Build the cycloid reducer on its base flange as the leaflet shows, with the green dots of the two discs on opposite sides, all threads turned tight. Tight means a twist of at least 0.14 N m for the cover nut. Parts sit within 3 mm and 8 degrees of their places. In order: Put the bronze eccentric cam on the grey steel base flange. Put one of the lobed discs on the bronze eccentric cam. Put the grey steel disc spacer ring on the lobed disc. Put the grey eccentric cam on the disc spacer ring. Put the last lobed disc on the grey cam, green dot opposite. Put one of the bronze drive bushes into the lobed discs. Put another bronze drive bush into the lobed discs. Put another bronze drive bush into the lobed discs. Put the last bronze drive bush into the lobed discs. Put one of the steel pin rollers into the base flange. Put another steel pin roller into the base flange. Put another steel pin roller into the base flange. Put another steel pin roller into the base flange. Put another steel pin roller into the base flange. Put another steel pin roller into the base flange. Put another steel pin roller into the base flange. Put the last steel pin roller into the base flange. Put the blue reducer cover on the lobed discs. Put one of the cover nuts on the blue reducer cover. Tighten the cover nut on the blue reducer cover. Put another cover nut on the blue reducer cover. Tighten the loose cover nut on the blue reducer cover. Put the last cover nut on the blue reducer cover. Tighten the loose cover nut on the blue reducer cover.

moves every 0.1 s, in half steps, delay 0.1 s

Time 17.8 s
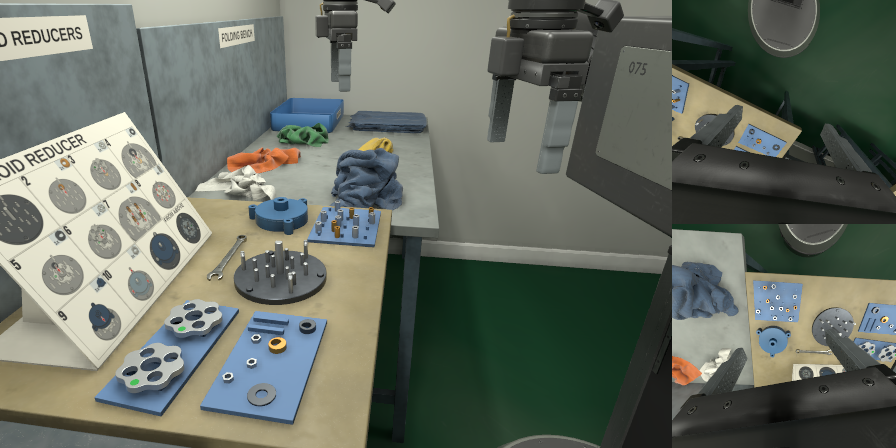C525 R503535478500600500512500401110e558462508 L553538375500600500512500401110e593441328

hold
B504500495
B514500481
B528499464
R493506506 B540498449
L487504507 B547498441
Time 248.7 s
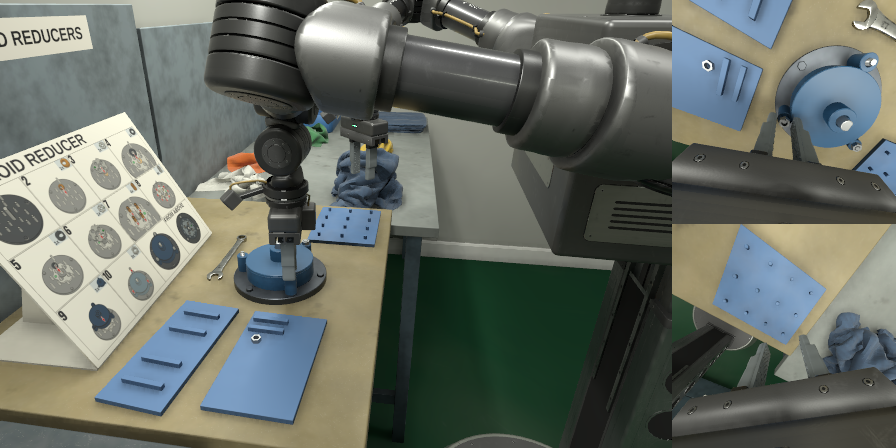C525 R516588497500600500441500581041e545494545 L481601414500600500488500599021e486508358

L500500500500376500500e501498504
L500500500500376500500e501498504
L502502500500376500500e500500502
L500500500500376500500
L500500500500376500500e500500502
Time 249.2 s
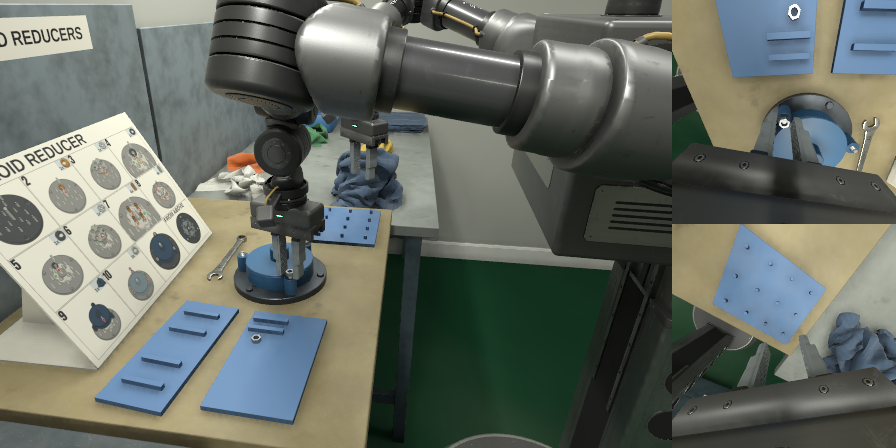C525 R516588497500600500441500581041e545494545 L481602414500600500406500535021e486508358

L500500500500376500500e500500500
L500500500500394500479
L500500500500438500500
L500500500500478500500
hold
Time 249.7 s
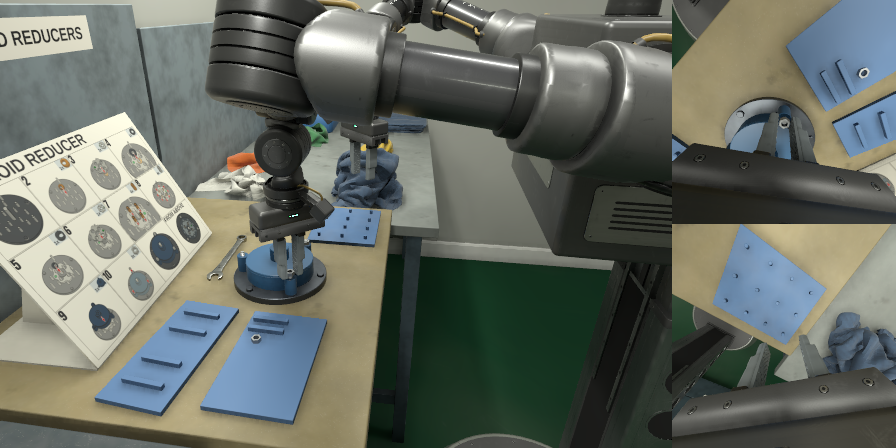C525 R516588497500600500441500581041e545494545 L481602414500600500415500447013e485510358

hold
hold
L502500500500548500500e503486504
L502500500500596498500
L502500500500622498500
L502500500500624500500e506474509
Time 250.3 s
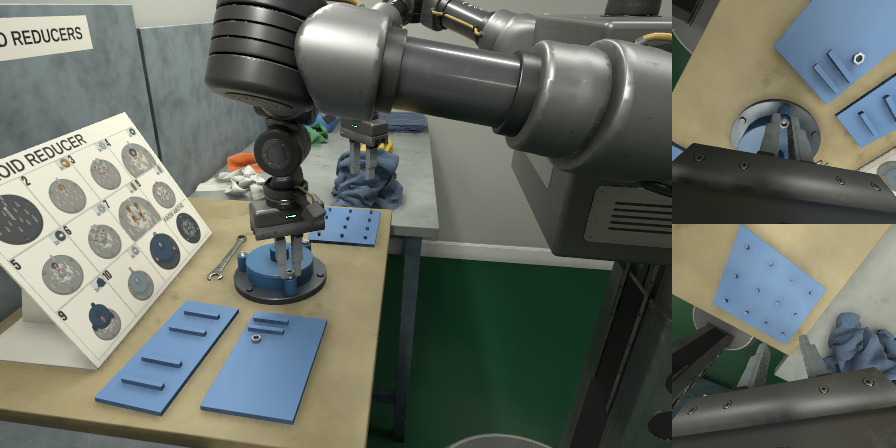C525 R516588497500600500441500581041e545494545 L481602414500600500403500475012e486508358

L502500500500626500500
L502500500500624500500
L502500500500622500500e508474511
L502500500500624500500
L502500500500624500500
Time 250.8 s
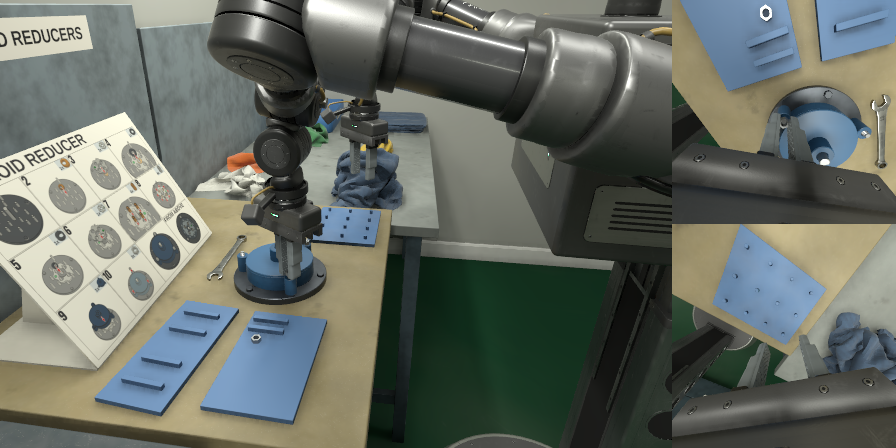C525 R516588497500600500441500581041e545494545 L481602414500600500433500574012e487502361

L502500500500626500500e509474514
L502500500500626500500
L502500500500626500500
L502500500500626500500e503494505
L502500500500626500500
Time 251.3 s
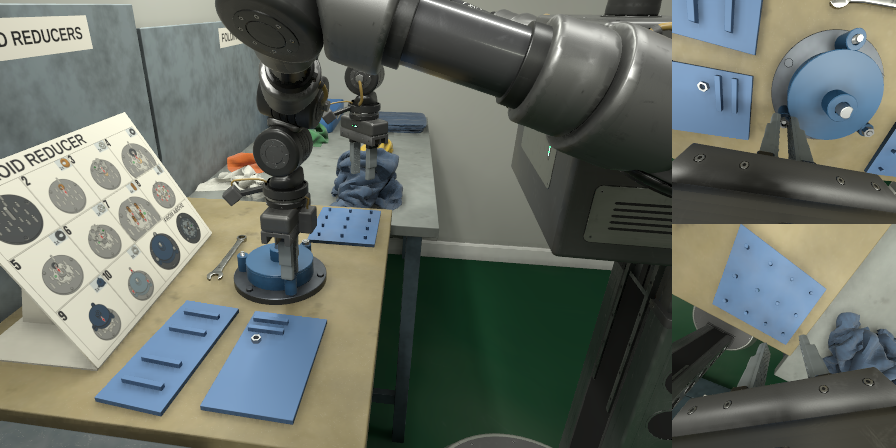C525 R516588497500600500441500581041e545494545 L481602414500600500534500594012e490496364

L502500500500624500500e498506498
L502500500500624500500
L500500500500624500500e497506496
L500500500500626500500
L500500500500624500500e499502496
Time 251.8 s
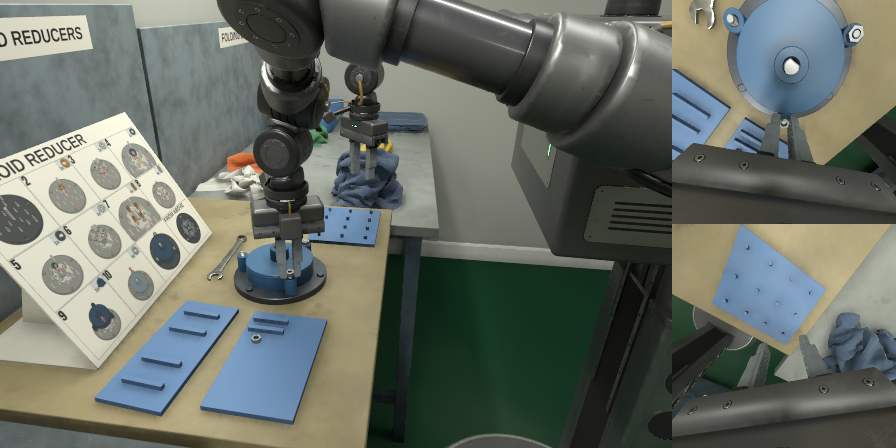C525 R516588497500600500441500581041e545494545 L481602414500600500599500512012e490495364

L500500500500624500500
L500500500500622500500e498506498
L500500500500624500500
L500500500500624500500
L500500500500616500500
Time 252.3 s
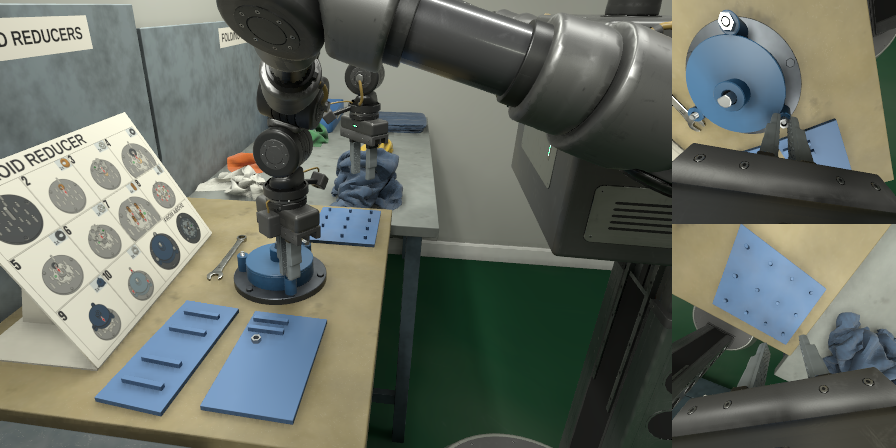C525 R516588497500600500441500581041e545494545 L481602414500600500557500418012e490495364

L500500500500578500500
hold
L500500500500506500500
hold
hold
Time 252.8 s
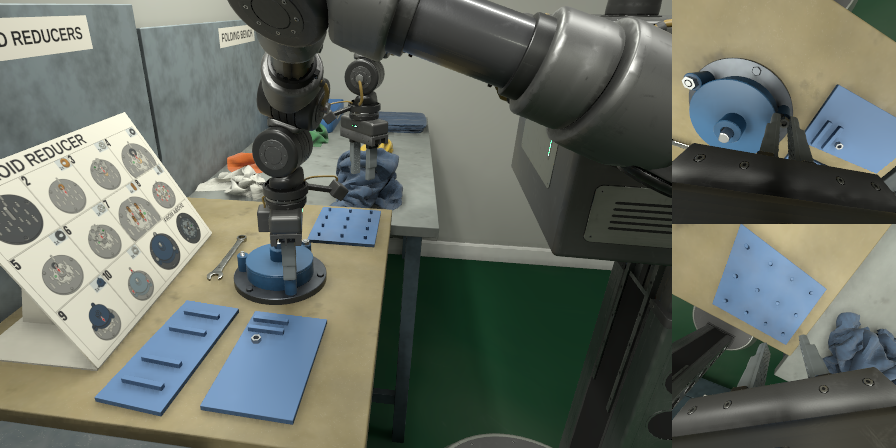C525 R516588497500600500441500581041e545494545 L481602414500600500505500400012e491493366

L500500500500500500510
L500500500500500500509
hold
hold
L502500498500474500500
L502498500500428500500
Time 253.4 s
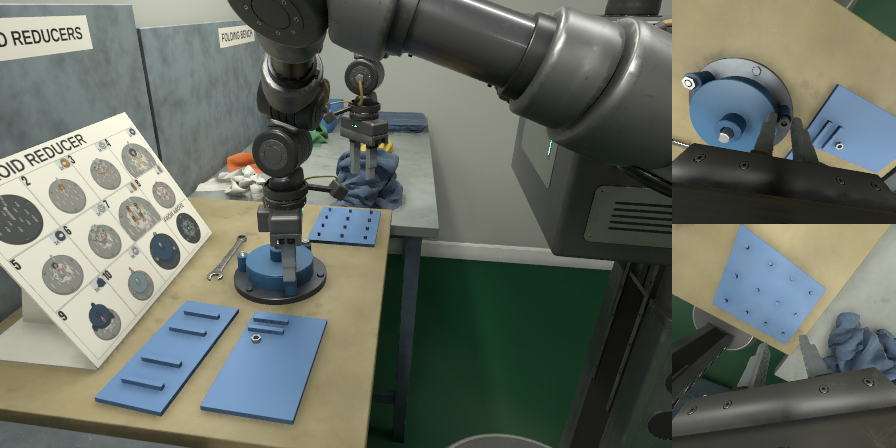C525 R516588497500600500441500581041e545494545 L481602414500600500505500400021e491493366

L500498500500392500500
L500498498500376500500
L500500498500374500500
L500500500500376500500
L500500500500376500500
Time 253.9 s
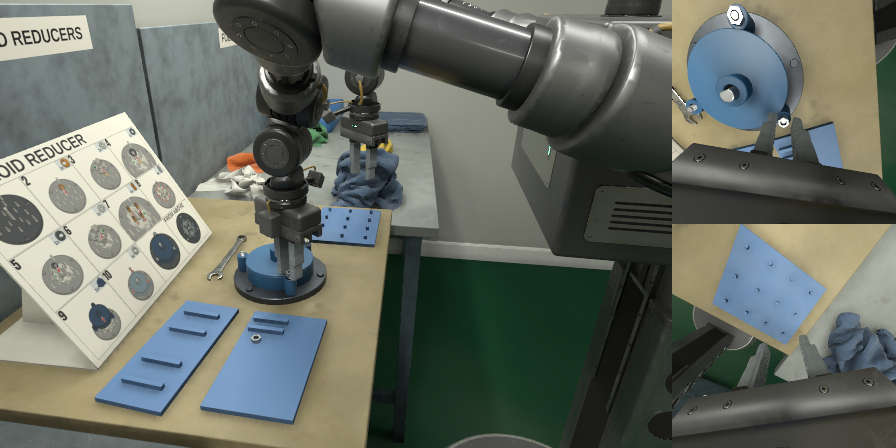C525 R516588497500600500441500581041e545494545 L481602414500600500579500439021e489498362

L500500500500376500500e494520491
L500500500500376500500
L500500500500376500500
L500500500500376500500
L500500500500378500500
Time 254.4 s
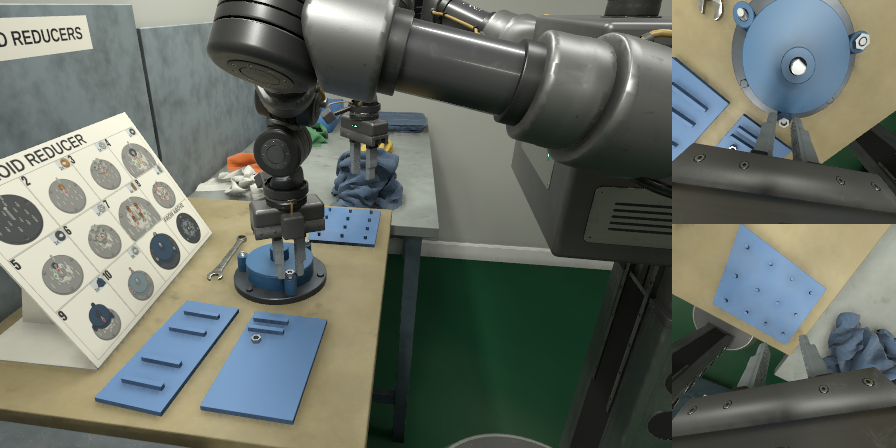C525 R516588497500600500441500581041e545494545 L481602414500600500591500542021e487504360

L500500500500376500500
L502500500500376500500e497514496
L502500500498376500500e501496504
L500500500498376500500
L500500500500374500500e500500500
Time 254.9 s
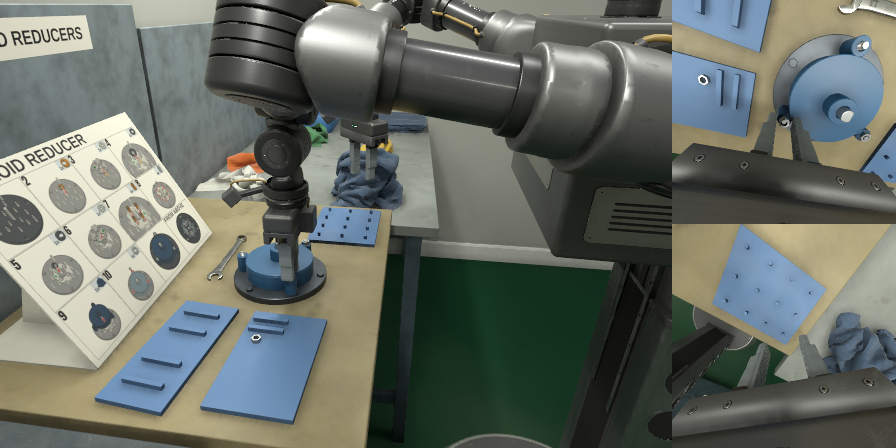C525 R516588497500600500441500581041e545494545 L481602414500600500505500600021e486508358

L500500500500374500500e500498498
L500500498500374500500
L500500500500376500500e500498500
L500500500500376500500e500498500
L500500500500376500500e500498502
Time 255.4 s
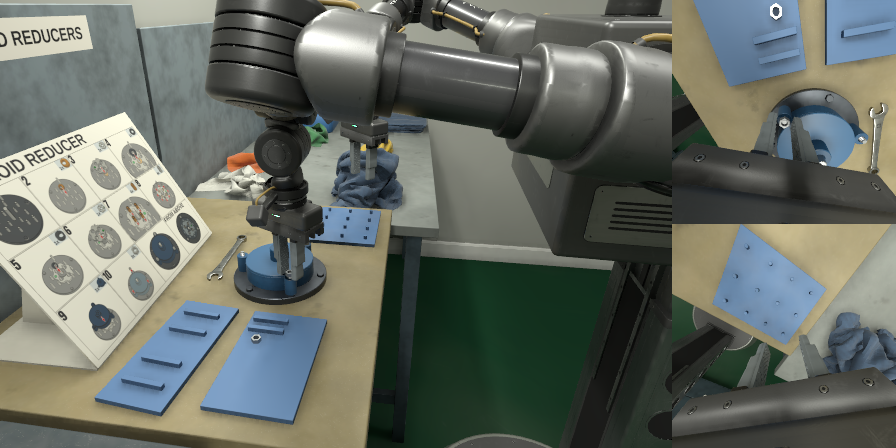C525 R516588497500600500441500581041e545494545 L481602414500600500414500551021e485509358

L502502500500374500500e500502500
L500500500500374500500
L500500500500402500479e499506496
L500500500500450500500
L500500500500484500500
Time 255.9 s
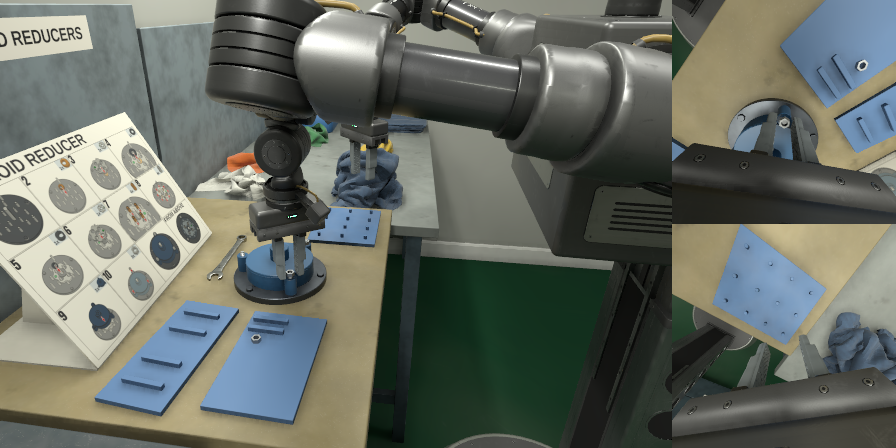C525 R516588497500600500441500581041e545494545 L481602414500600500412500452021e485510358

hold
hold
hold
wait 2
L500500500500548500500
L500500500500598500500
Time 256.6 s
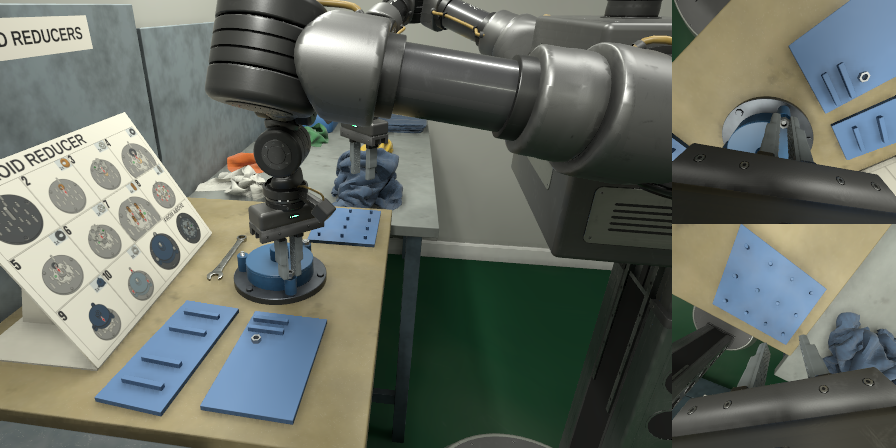C525 R516588497500600500441500581041e545494545 L481602414500600500416500446012e485510358

L500500500500622500500
L500500500500624500500e506472509
L502500500500624500500
L502500500500624500500
L502500500500624500500
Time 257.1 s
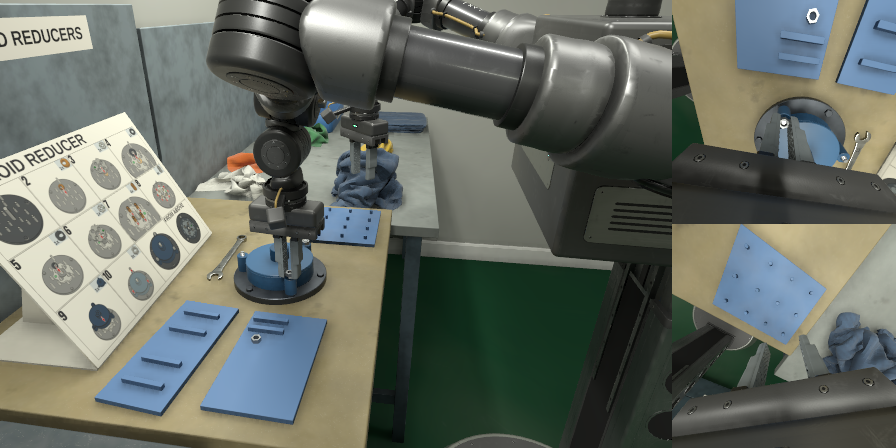C525 R516588497500600500441500581041e545494545 L481602414500600500408500539012e487505360

L502500500500624500500e509472513
L502500500500626500500
L502500500500624500500
L502500500500626500500
L502500500500626500500e510476516
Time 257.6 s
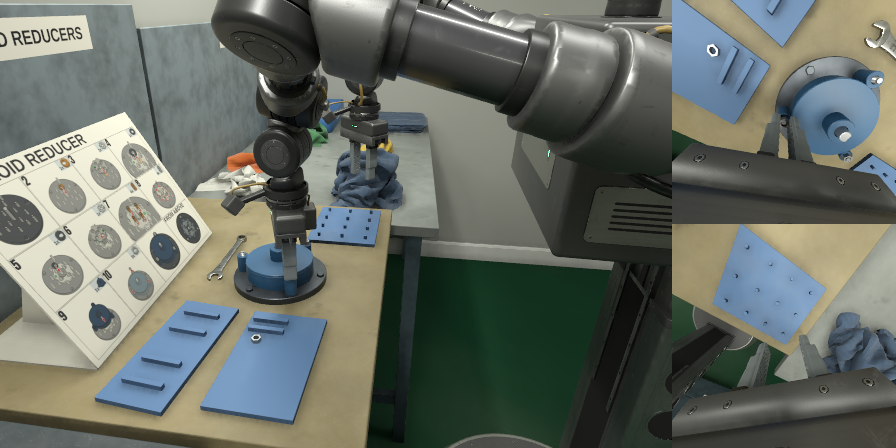C525 R516588497500600500441500581041e545494545 L481602414500600500491500600012e488499362

L502500500500624500500e506486509
L502500500500624500500
L502500500500624500500e500502498
L502500500500626500500
L502500498500626500500e497506496
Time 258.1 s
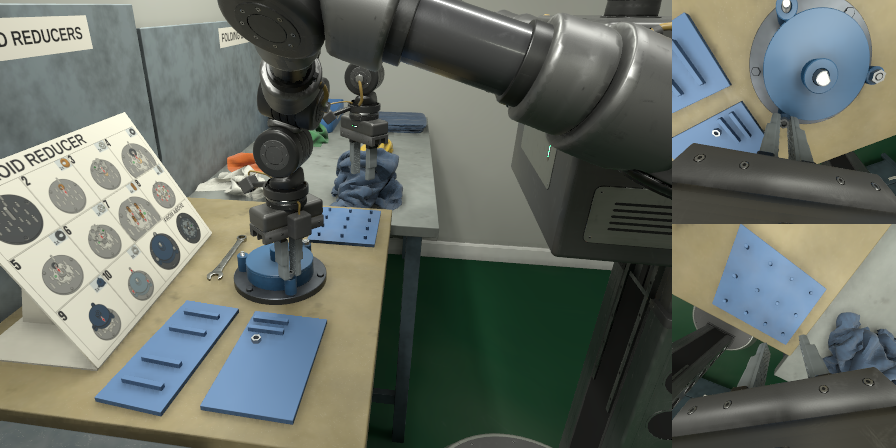C525 R516588497500600500441500581041e545494545 L481602414500600500584500554012e490495364

L502500498500626500500
L502500498500624500500e500500500
L500500498500626500500e500502502
L500500500500624500500e498506498
L500500500500624500500e498504498
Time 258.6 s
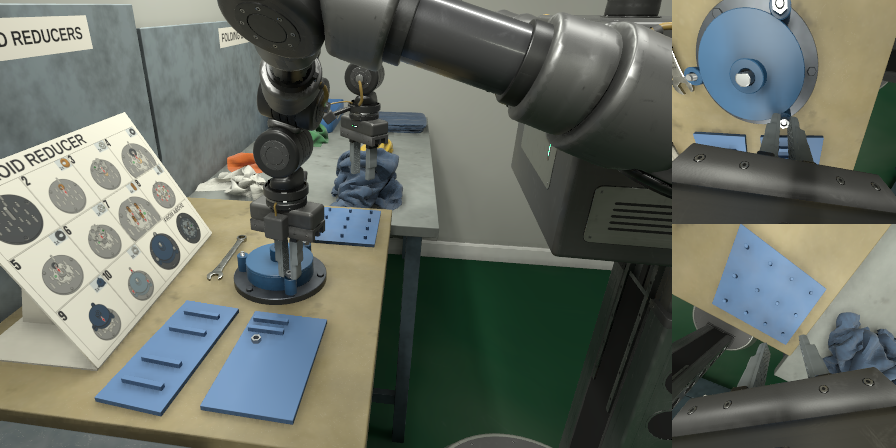C525 R516588497500600500441500581041e545494545 L481602414500600500586500450012e490495364

L500500500500624500500
L500500500500618500500
L500500500500576500500
L500500500500532500500
hold
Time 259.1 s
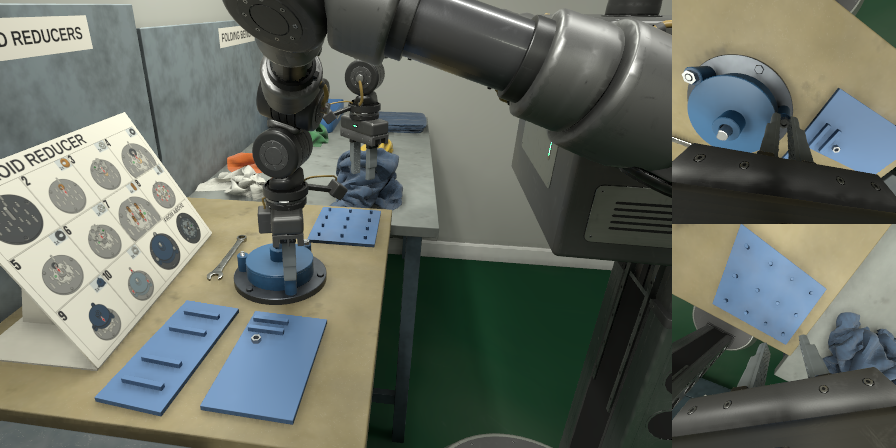C525 R516588497500600500441500581041e545494545 L481602414500600500507500400012e491494366

hold
L500500500500500500510
L500500500498492500509
L500498500498450500500
L500496500500406500500
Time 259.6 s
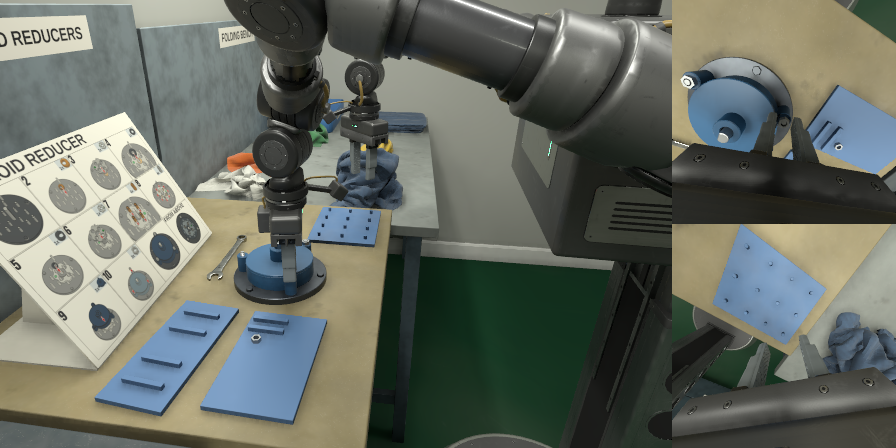C525 R516588497500600500441500581041e545494545 L481602414500600500510500400021e491493366

L500496498500382500500
L500498498500376500500
L502500498500376500500
L500500500500374500500e493520487
L500500500500376500500
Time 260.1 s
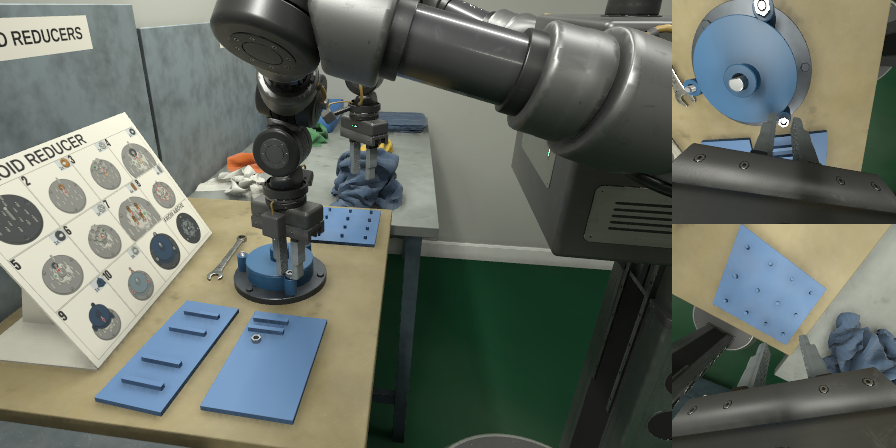C525 R516588497500600500441500581041e545494545 L481602414500600500590500457021e488499362

L500500500500376500500
L500500500500378500500
L500500500498376500500
L500500500498376500500
L502500500500378500500e494522493
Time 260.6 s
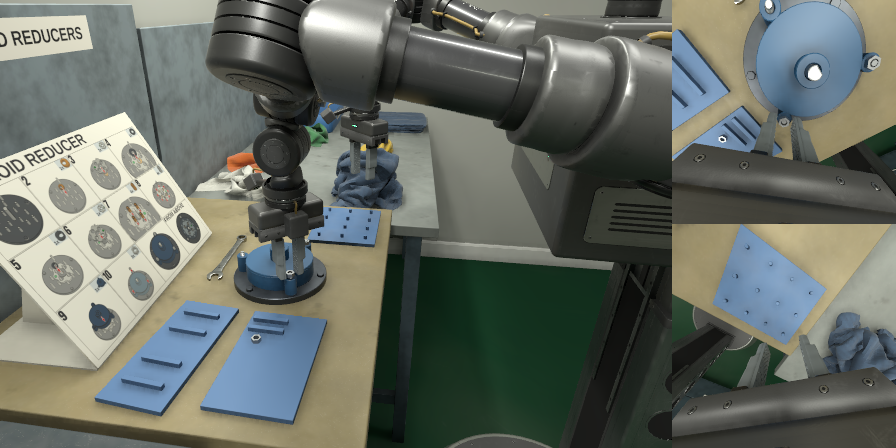C525 R516588497500600500441500581041e545494545 L481602414500600500580500560021e486505359

L500500500500376500500
L500500500500376500500e500500500
L500502498498374500500
L500498500498376500500e500500500
L502500500500376500500e500498500
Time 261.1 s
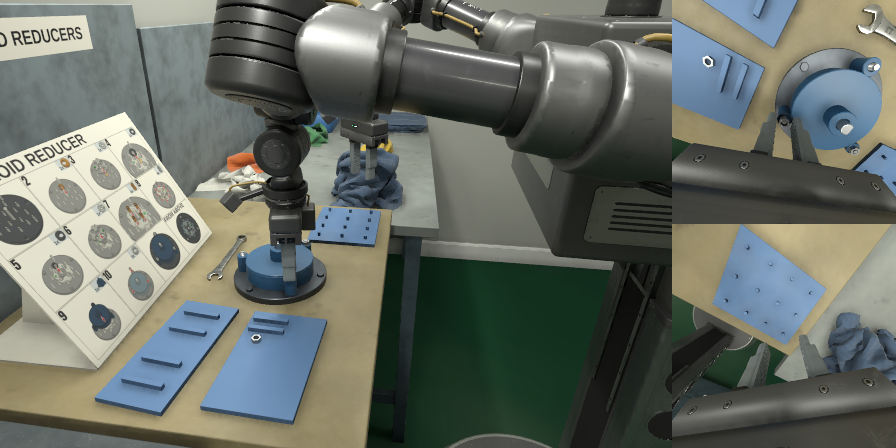C525 R516588497500600500441500581041e545494545 L481602414500600500483500599021e486509358

L500500500500376502500
L500500500500374500500e502492502
L500500500500374500500
L500500500500376500500e500498502
L502500500500376500500e500498502
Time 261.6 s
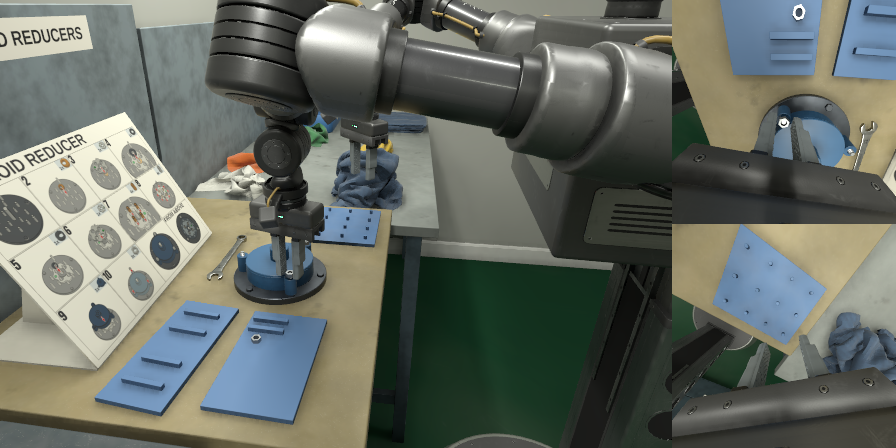C525 R516588497500600500441500581041e545495545 L481602414500600500405500531021e486508358

L500500500500376500500
L500500500500384500479e500500502
L500500500500424500500e503486504
hold
hold
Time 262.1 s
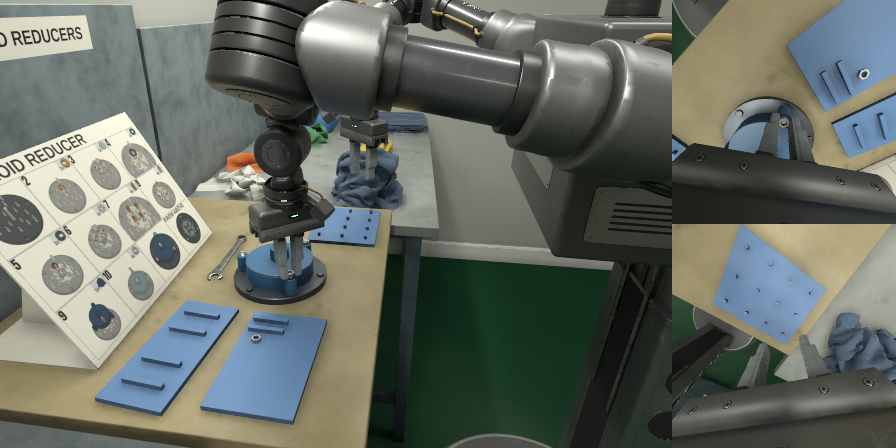C525 R516588497500600500441500581041e545494545 L481602414500600500416500446013e486508359

hold
L502500500500500500500
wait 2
L502500500500548500500
L502500500500598500500
L502500500500624500500e506476511
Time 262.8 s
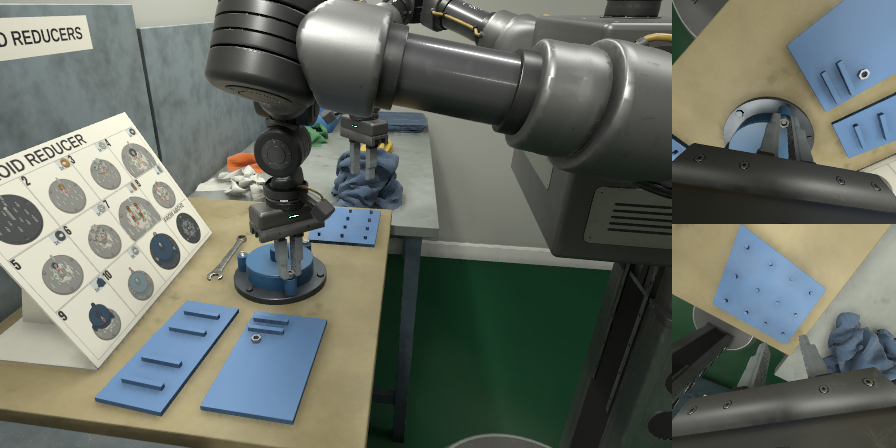C525 R516588497500600500441500581041e545494545 L481602414500600500411500455012e486507359

L502500500500624500500
L500500500500626500500
L500500500500624500500e509472514
L500500500500626500500
L500500500500624500500
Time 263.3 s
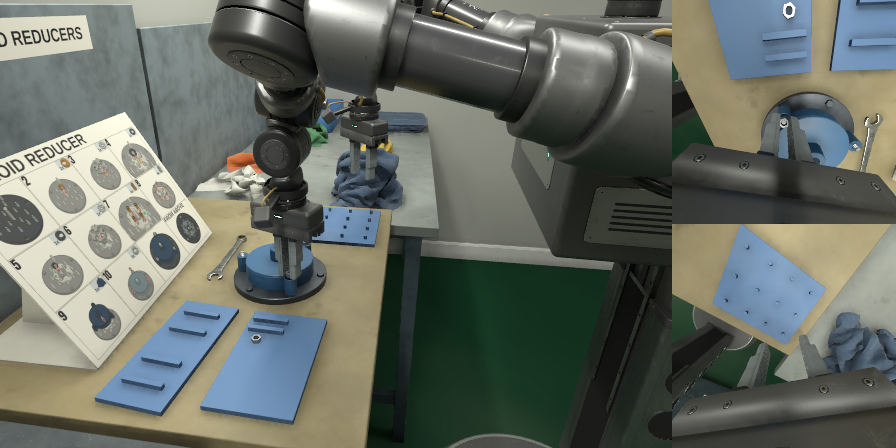C525 R516588497500600500441500581041e545494545 L481602414500600500419500559012e488501361

L500500500500626500500
L500500500500624500500e509474514
L500500500500624500500e504490507
L500500500500624500500
L500500500500626500500e499502496
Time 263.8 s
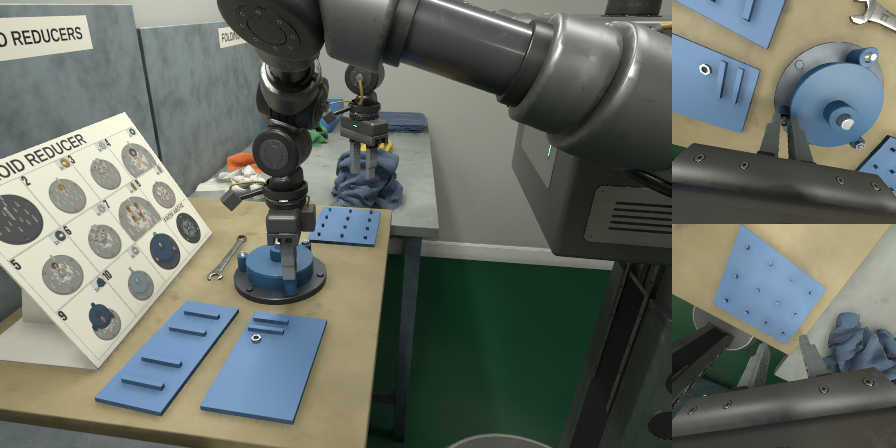C525 R516587497500600500441500581041e545494545 L481602414500600500514500599012e490496365

L500500500500626500500
L500500500502624500500e497506495
L500500500502624500500
L500500500500624500500e499502496
L502500500500626500500
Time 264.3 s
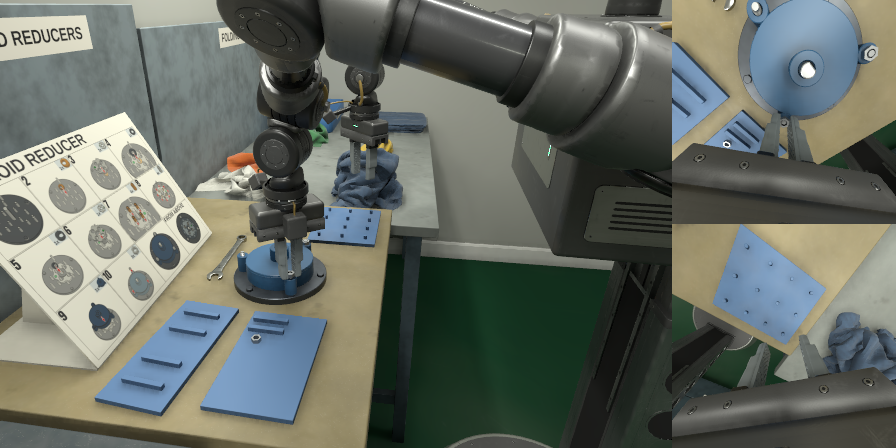C525 R516588497500600500441500581041e545494545 L481602414500600500594500533012e490496364

L502500500500624500500e499502496
L502500500500624500500
L500500500500624498500e497506496
L500500500500626498500
L500500500500624500500
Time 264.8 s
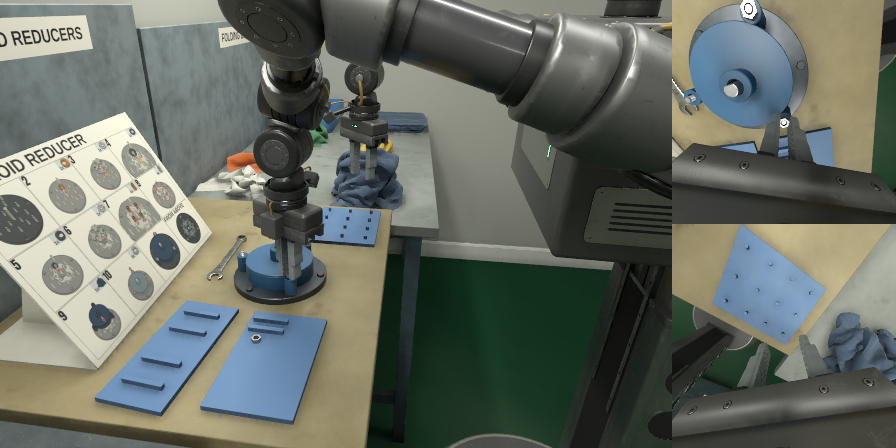C525 R516588497500600500441500581041e545494545 L481602414500600500572500431012e490495365

L500500500500616500500
L500500500500576500500
L502500500500532500500
hold
hold
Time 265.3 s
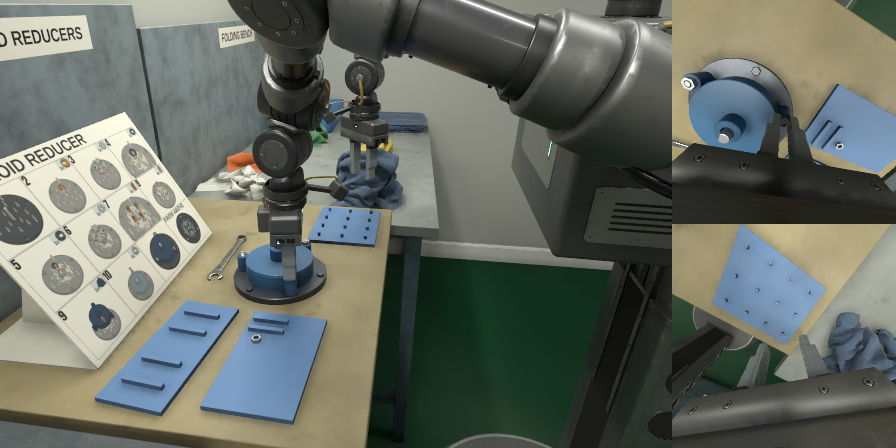C525 R516588497500600500441500581041e545494545 L481602414500600500503500400012e491493366

hold
L500500500500500500510
L500500500500500500509
hold
hold
